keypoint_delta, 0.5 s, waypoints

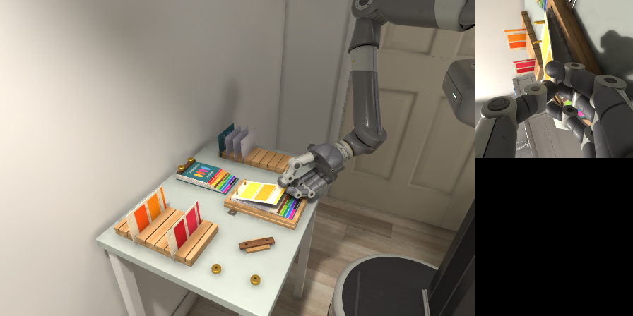R 140 534 710, -87 39 -32, 41 91 -1, 0, tips 0 -8 175, 30 -2 173, 0 13 179, -30 0 173. Base. Camera 599, 0 53 85, 100 1 0

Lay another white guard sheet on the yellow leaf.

R500500500498495499503506499t500497499i500505500m500504499r500504500 B500500500
